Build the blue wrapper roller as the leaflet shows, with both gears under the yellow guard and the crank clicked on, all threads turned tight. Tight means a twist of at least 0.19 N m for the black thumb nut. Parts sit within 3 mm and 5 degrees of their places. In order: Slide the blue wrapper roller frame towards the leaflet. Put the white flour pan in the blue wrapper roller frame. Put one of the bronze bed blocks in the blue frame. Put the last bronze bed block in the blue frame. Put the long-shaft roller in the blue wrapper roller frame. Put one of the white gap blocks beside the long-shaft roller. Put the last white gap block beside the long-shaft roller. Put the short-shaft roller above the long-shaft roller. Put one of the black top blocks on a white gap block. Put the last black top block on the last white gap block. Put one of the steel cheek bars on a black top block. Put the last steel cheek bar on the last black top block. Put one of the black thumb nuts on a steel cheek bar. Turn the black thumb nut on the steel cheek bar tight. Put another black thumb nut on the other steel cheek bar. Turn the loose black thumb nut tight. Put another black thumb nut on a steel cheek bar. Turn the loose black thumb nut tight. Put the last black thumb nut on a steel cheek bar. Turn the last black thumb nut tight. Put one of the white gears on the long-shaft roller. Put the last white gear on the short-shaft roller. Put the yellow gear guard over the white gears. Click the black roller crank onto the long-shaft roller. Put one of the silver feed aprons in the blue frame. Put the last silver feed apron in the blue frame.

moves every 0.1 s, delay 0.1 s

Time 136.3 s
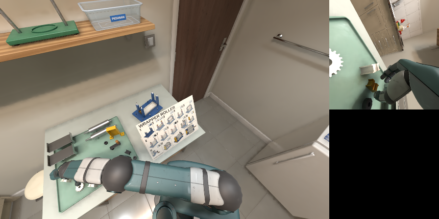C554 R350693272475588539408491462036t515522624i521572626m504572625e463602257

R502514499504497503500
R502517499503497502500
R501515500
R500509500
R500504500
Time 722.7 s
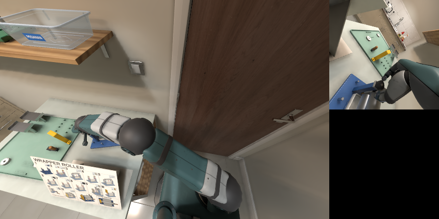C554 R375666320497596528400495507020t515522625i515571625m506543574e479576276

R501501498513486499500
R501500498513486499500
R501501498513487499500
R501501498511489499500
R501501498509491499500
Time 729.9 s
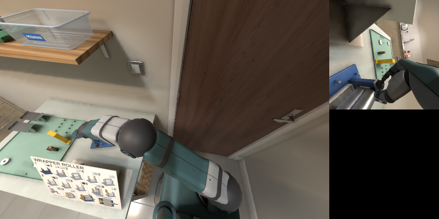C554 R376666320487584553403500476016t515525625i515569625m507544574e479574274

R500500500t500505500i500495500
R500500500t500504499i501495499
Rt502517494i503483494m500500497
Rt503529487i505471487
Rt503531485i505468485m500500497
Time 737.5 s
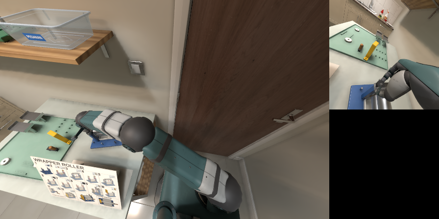C554 R375666321495600493415500552010t518529624i516565626m506545563e478579279

Rt498495500i499505499m500499506
R500500499503494498500i499502500m500500507
R499500498508488496500m500500506
R499500496515477494500t499499500m500500506
R499500495524467493500m500499504
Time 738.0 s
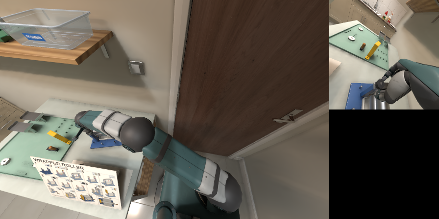C554 R376666321499600498411500545018t516524624i515571626m506544569e478579279

R500500494530462495500m500500503
R501501494532463498500
R502501495528470500500
R502501496521480501500m500500501
R501500498512489501500
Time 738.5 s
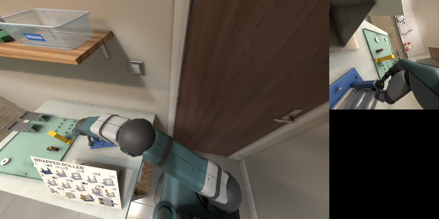C554 R375666320493589545401499485019t516523624i515570626m506544574e479575275

R501501500
hold
hold
Rt500501501i500496500
Rt500509501i500494500
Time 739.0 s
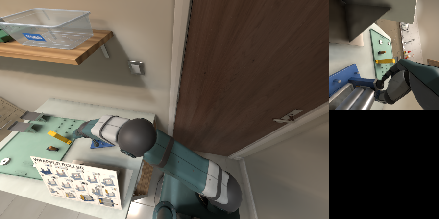C554 R375666320487584553403500476018t516523624i515570626m506543574e479574274

Ri500494499
Rt499506500i500496500
Rt500504498i501493498
Rt501513495i502483495m500500497
Rt502522491i504474490
R501499500496503500500t503526489i505471488m500500497
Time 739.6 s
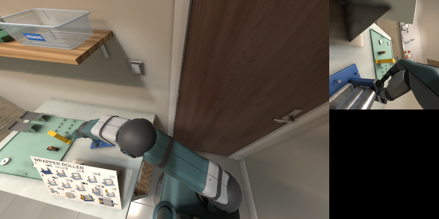C554 R375666320487584553403500476008t516531624i515565625m506543574e479574274

R500498501491508499500t503529487i506468485m500500497
R499497502483516498500m500500497
R499497504475526498500t503527488i506469486m500500497
R499497505470535502500t503526489i505470487m500500497
R501497506468540506500t503524490i505472488m500500497
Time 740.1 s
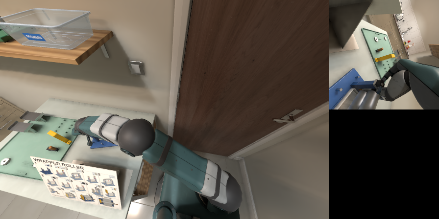C554 R375666321499594534400499498006t515533623i516564625m506544569e478577276

R502498505473537507500t503523491i505474489m500500497
R502498504481528507500t502521492i504475490m500500497
R502498502490516505500t502520492i505476491
R501499501496507503500t501520493i504477492m500501498
hold
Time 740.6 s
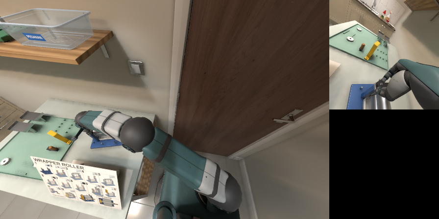C554 R375666321496600494414500551007t516532624i515564625m507544564e478579279

Rt502522492i502476490m500501499
R501499500t502520493i504479492
Rt501509497i502490497
Rt500499500i500501500
Rt499497500i499503500
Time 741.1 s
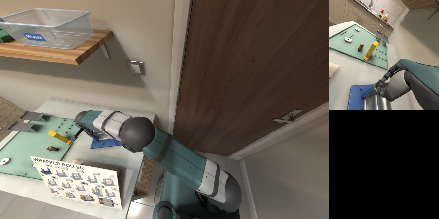C554 R376666321495600493415500552008t516531624i517564625m507545563e478579279

Rt500496500i500504500
R500499499500499499500t499493500i500506500m500499504
R500500499501498499500m500499506
R500500499504494498500t499496500i499502500m500500506
R500500499507488496500m500500506
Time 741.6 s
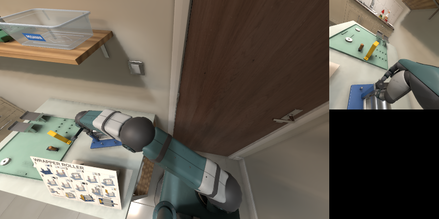C554 R375666321496600493414500551018t515524624i516571626m507544566e478579279

R499500497515478494500m500500505
R499500495524467493500m500500502
R500500494530461495500m500500502
R502501494532462497500m500500502
R502501495528470500500
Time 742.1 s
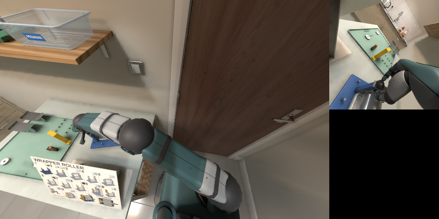C554 R375666321501597526400499509019t515523624i515571625m507544572e478578277

R502502496520480502500
R501501498512490502500
hold
hold
R500499500500500500500t500501501i500497500
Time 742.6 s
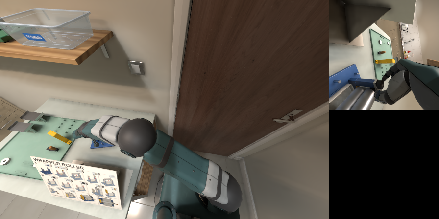C554 R375666320487584553403500476019t515523624i515571625m507544574e479574274

Rt500509501i500494500
Rt500509500
R501500500t500506500i500494500
Rt500501499i500497499
Rt501511496i502487496m500500499
Rt502523492i504476491m500500497
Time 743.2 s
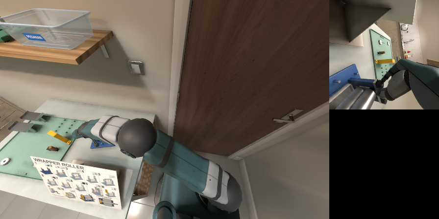C554 R375666320487584553403500476010t515530624i515566626m507544574e480574274

Rt504531486i506467485
Rt504534484i507464482m500500497
R500499501496503499500t504533485i507465483m500500497
R500499502491508498500t504532485m500500497
R499498504483516498500t504531486i506467485m500500497
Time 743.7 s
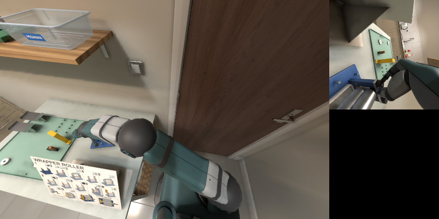C554 R375666320489586550402500479006t515533624i515564625m507544570e479574274

R499498505475526499500t504528488i506470487m500500497
R499498506469535502500t503525490i505473489m500500497
R500499507468541505500t502523491i504475490m500500497
R502499506473537507500t502521492i504477491m500500497
R502500505481528507500t502520493i504478492
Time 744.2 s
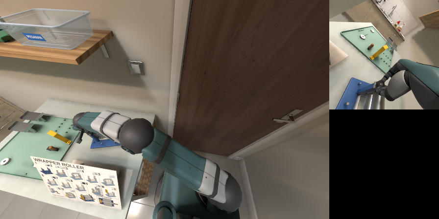C554 R375666321502600506406500534006t516532624i515564625m507544565e478579278

R502500503490516505500t501519493m500501498
R502500502496507503500i504479492
R501500501t501520493
Rt501522492i504477491
Rt501521492i503478492
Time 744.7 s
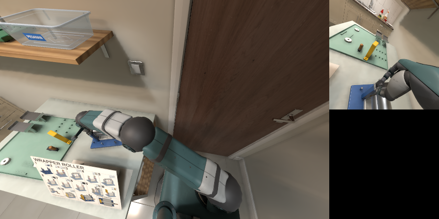C554 R375666321495600492415500553007t516532624i516564625m507545563e478579279

Rt500510497i500490497
Rt500499500i499501500
Rt500497500i500503500
Rt500496500i501505500
R500500500501499500500t499493500i500506500m500499504
R500500499501498499500i499504500m500498507
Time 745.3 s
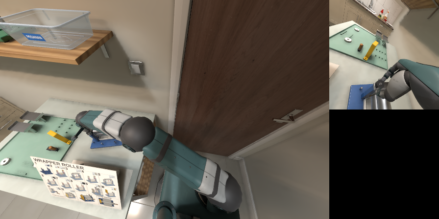C554 R376666321495600493415500553012t516529624i516567625m507545563e478579279

R500500498504494498500t499496500i499501500m499499508
R500500498507488496500m499500506
R499499497515477494500m500500505
R499500495524466493500m500500502
R500500494530461495500m500500502
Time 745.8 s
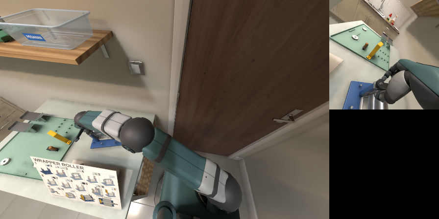C554 R376666321501600504407499536018t515523624i515571625m506543572e478579278

R501501494532463497500
R502501495528471500500
R502502496521480502500
R502501498512489502500
hold
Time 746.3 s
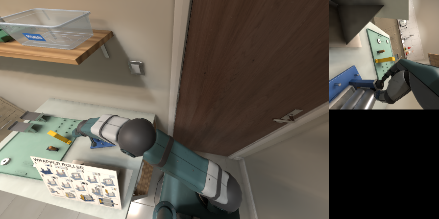C554 R375666320489586550402499480018t515523624i516570625m506543574e479574274

hold
Rt500501500i500499500
Rt500504500i500491500
hold
Rt500504500i500495500
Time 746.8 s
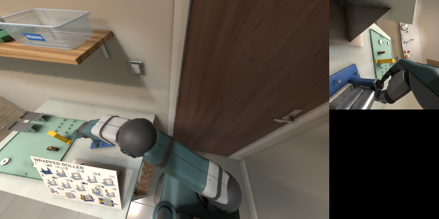C554 R376666320487584553403500476015t515525624i515567626m506543574e480574274

Rt500503500i500501499
Rt500503500
Rt500503500
Rt500504500
Rt500505499i501494499
Rt502518494i503480494m500500498
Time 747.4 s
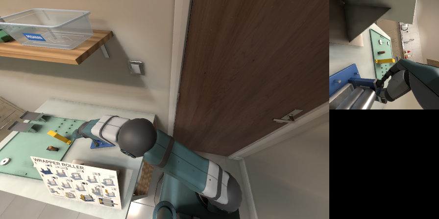C554 R376666320487584553403500476010t516530624i515568625m506543574e480574274

Rt504532485i506466485m500500497
Rt505538479i507460479m500500497
Rm500500497
R500499501496503499500t505538479m500500497
R499498502491507498500t504537480m500500497
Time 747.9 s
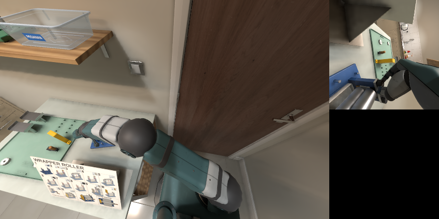C554 R376666320487584553403500477005t516534623i515565625m506543570e480574274

R498498503483516498500t504535482i507463481m500500497
R497498505475526499500t503532484i506465483m500500497
R498498506470535502500t503530486i506468486m500500497
R499498507468540506500t503528487i505470487m500500497
R501499506473537507500t502527488i504472488
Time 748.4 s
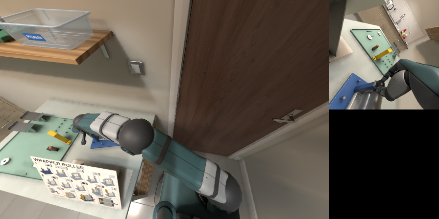C554 R375666321502598517402499519006t516533623i515564625m506544565e478578277

R502499505481529507500t502526490i505474490m500501498
R502499503489517505500t504525490i503475490
R501499501496507503500t505528488i500473488m500501499
Rt506529487i500472487
hold
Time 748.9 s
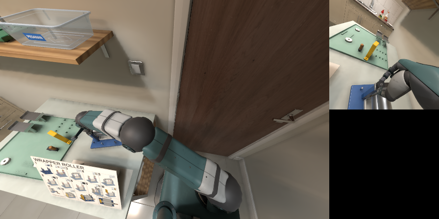C554 R375666321495600493415500552006t512533623i518564625m506545563e478579279

R501500500t509528488i503473488
hold
R501499501
hold
Ri505474489
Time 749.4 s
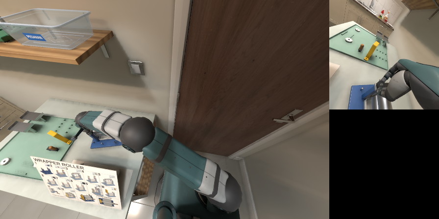C554 R375666321495600493415500552007t513532624i515564625m506545563e478579279

R501500500
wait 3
Rt505518494i503484495
Rt501503499i500497499
Rt500498500i500502500
Rt500496500i499503500
Rt501492500i500505500m500500502
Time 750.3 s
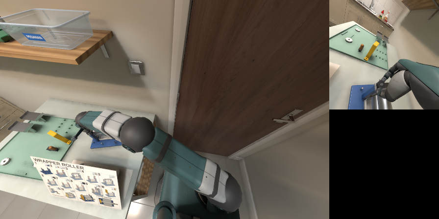C554 R375666321495600493415499552010t513530624i515566625m506545563e478579279

Rt502492500i500506500m500499506
R500499500t501495500i500504500
Ri500500501m500500506
R500499500501498500500t500500501m500500506
R501500500504494499500
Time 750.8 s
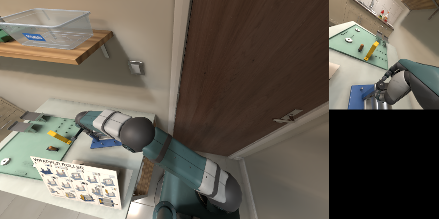C554 R375666321495600493415499552019t515523624i515571626m506544570e478579279

R501500500508490499500i500499500
R500500500510487499500m500500502
R500499499511486498500
R500499498512485498500
R500500497512485499500
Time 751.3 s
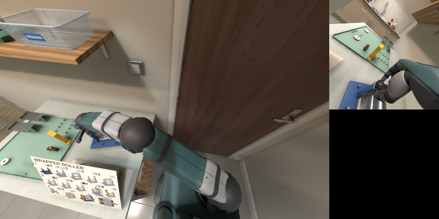C554 R375666321498600508406495533019t515523625i515570626m507543574e478578278

R500500497512486499500
R500500498512486498500
R500500498512486498500
R501501498513486498500
R501501497513486498500
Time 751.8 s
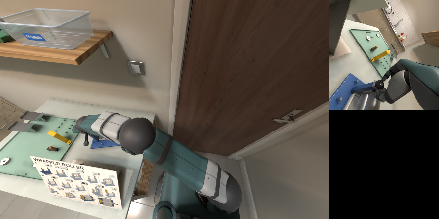C554 R375666321496596529400493506019t515523625i515570626m507543574e479576276

R501500497513486498500
R501500497513487498500
R500501498512488499500
R501501499511489499500
R501501499508492499500
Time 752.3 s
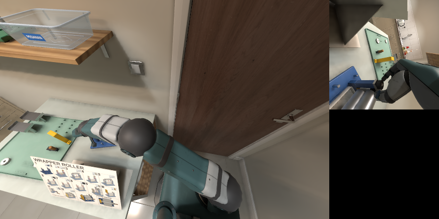C554 R375666320489587549402498482019t515523625i515570626m507543574e479574275

R501500499504496499500
R500500500
hold
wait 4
Rt501506500i500493500
hold
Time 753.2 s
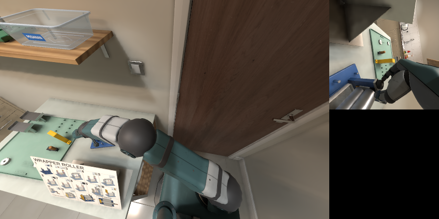C554 R375666320487584553403500476019t515523625i515570626m507543574e479574274

Rt500506500i500493500
Rt500505500i500498499
Rt500505499i501491498m500500499
Rt501512496i502484495m500500497
Rt502518493i504477492
Rt502517494m500500497
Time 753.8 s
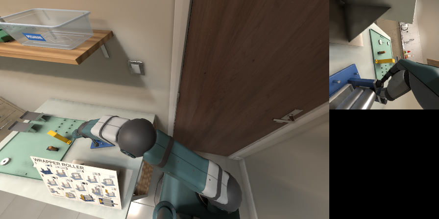C554 R375666320487584553403500476008t515531624i515564626m507544573e479574274

R501499500498501500500t502520493i504476491m500500497
R501498501494505499500t502522492i503474490m500500497
R501498502487512498500t503523491i504473489m500500497
R500497504477522498500t504523492i505474490m500500497
R501497505471532500500t504522493i505475491m500500497
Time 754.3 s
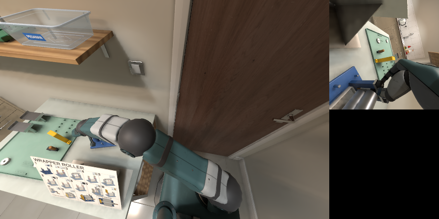C554 R375666320494590543401499488007t514531624i515564626m507544568e479575275

R501497505468539504500t504520493i504476491m500500497
R502498504470540506500t505518494i502479492m500500497
R503499503477532507500t507515495i500481493m500500497
R503498502485522506500t509513496i503484495m500501498
R503498500493511504500t510512497i502486496
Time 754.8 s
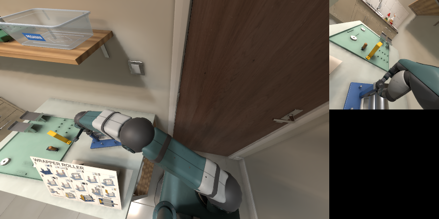C554 R375666321497600497412499547006t510532623i516563626m507544564e478579278

Rt511511497
Ri501486496
R501499500t510509498i501487496
Ri501487496
hold
Rt503506499i501492498
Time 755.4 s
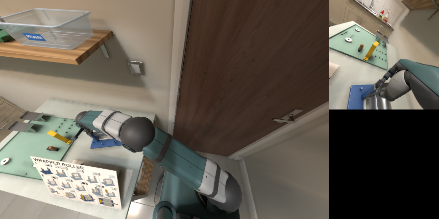C554 R375666321495600493415499552008t515531624i515564626m507545563e478579279

Rt500501500i500499500
Rt500499500i500502500
Rt500497500i500504500
R501500500500500499500t500493500i500507500m500500502
Ri500506499m500499506
R500499500502497499500i500503499m500500506
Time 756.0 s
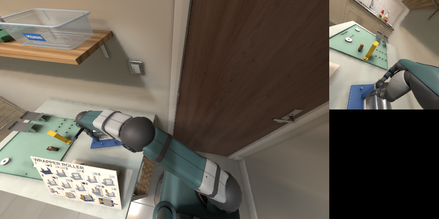C554 R376666321495600493415500552014t515527624i515568626m507545563e478579279

R500499499506491497500i500500499m499500506
R499500497512482495500t501500500m499500505
R499501496520470493500m500499505
R499500495528463493500
R501501494532461496500m500500502
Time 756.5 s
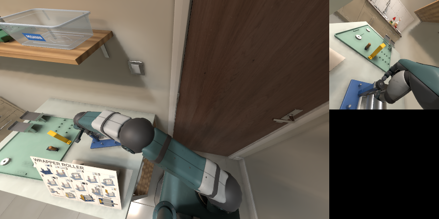C554 R375666321502599510404499529019t515523624i516571625m506544572e478579278

R502501494530466499500
R502501495524477501500
R502501498515486502500
R502501499507494501500
hold
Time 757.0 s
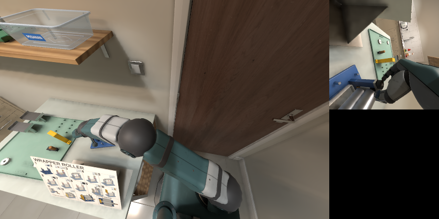C554 R375666320488585552403500478019t515523624i516571625m506543574e479574274

hold
Rt500503500i500498500
Rt500505500i500490500
hold
Rt500504500i500496500
Rt500504500i500502500
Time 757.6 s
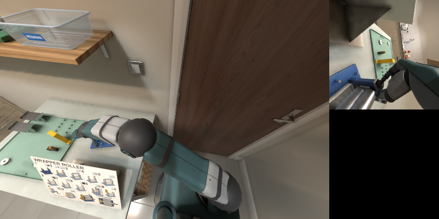C554 R376666320487584553403500476012t515527624i515566626m506543574e480574274

Rt500502500i500499499
Rt500506498i501489497m500500499
Rt501519493i503475492m500500497
Rt503531486i506464484
Rt505536482i508461480m500500497
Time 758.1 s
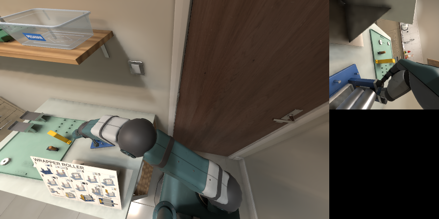C554 R376666320487584553403500476006t515532623i515564625m506544572e480574274

Rt505534483i508462481m500500497
R500499501496503500500t504532484i507464482m500500497
R500499502491508499500t504530486i506466484m500500497
R499498504482517498500t504527489i506470487m500500497
R499498506474527498500t504524491i505473489m500500497
R500498507469536502500t504521492i504476491m500500497
